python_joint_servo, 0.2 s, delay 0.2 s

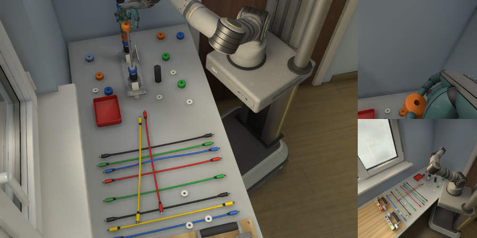R joints -30 62 -105 124 99 65 -30, 395 -291 341, 41 16 -90, 37 -93 0, 18, tips 14 18 91, 14 59 92, 5 38 53. Torso joints 576. Base. Camera 915 683 1344, -35 -45 -82, -79 61 0
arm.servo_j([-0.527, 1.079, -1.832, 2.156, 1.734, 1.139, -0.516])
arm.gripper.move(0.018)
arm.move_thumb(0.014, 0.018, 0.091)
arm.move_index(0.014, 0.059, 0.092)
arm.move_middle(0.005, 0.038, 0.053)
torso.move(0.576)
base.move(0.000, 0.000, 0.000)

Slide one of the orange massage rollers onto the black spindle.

arm.servo_j([-0.475, 1.143, -1.611, 2.243, 1.985, 1.059, -0.685])
arm.gripper.move(0.003)
arm.move_thumb(0.014, 0.022, 0.089)
arm.move_index(0.015, 0.053, 0.089)
arm.move_middle(0.005, 0.037, 0.053)
